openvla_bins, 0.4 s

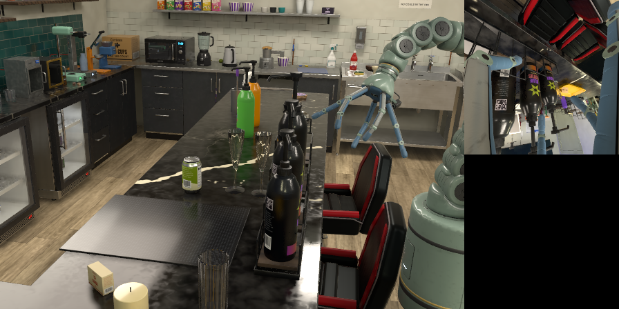R 334 -47 1326, -48 87 -11, -29 -27 -92, 120, tips 0 -66 192, 139 -45 165, 39 53 191, -39 53 191, -138 -45 165. Camera 1777, 2 -94 -33

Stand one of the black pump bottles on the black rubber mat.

122 129 136 178 110 152 168 128 128 128 128 128 128 128 128 128 128 128 128 128 128 128
